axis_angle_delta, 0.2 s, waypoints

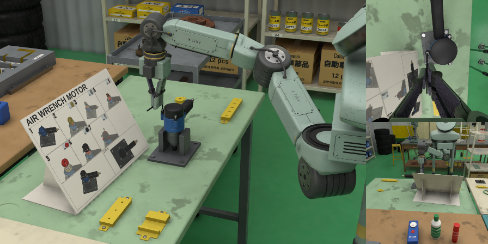R 763 -286 196, 2 -3 -100, -98 20 -3, 3. Base. Camera 225 1184 905, 26 -86 -45, -96 -29 -1

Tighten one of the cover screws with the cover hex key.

position: 1.8 -1.0 -0.1; rotation: 0.00 -0.02 -1.00 30.6; gripper: 0.0
base: 0.0 0.0 0.0
